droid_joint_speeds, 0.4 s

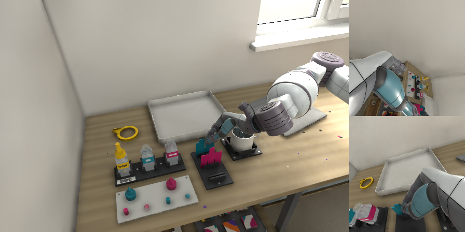R joints -29 115 79 124 49 -92 160, 806 -344 88, 70 20 -68, 12 -98 -15, 0, tips 22 46 153, 25 64 155, 9 55 90. L joints 105 70 -12 134 89 -73 133, 618 212 356, 35 -92 -18, -82 -39 43, 119, tips 21 13 152, 30 -130 154, 6 -130 154. Torso joints 149. Base. Camera 821 304 670, 14 -79 -59, -99 -13 -6

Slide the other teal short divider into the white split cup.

[0.07, 0.01, 0.07, -0.03, 0.10, -0.05, -0.12, 1.00, 0.000, 0.005, -0.003, 0.000, -0.002, -0.001, 0.000, 0.001, -0.009, -0.01, 0.00, 0.00, 0.00, 0.00, 0.01, 0.00, 0.00, 0.000, 0.000, 0.000, 0.000, 0.000, 0.000, 0.000, 0.000, 0.000, 0.003, 0.000, 0.000, 0.000]
